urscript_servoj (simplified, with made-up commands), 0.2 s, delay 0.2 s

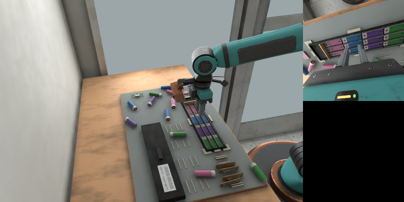R joints 37 -7 112 0 75 -16, 472 -310 61, 0 0 -100, 35 94 0, 27. Camera 993 234 648, -39 -71 -58, -86 51 -6
servoj([0.6458, -0.1237, 1.9594, -0.0016, 1.3041, -0.2868])
rq_move(193)

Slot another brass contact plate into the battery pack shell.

servoj([0.3741, -0.1586, 1.9919, 0.0048, 1.3095, 0.0075])
